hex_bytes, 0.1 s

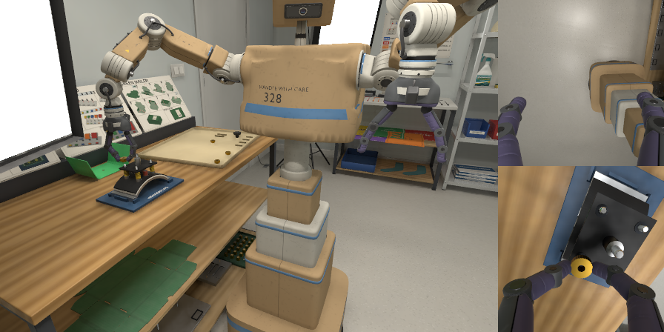R -443 343 930, 0 100 0, 99 0 -10, 20, tips 0 -18 145, 0 19 145. L 309 200 558, 0 100 0, -90 0 44, 126, tips 0 75 146, 0 -74 147. Base. Camera 485, -1 38 93, 100 2 0

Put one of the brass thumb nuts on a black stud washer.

7FC7FE80B800800800F5F800800800800800800800800800800800800000800800800800800800800800800
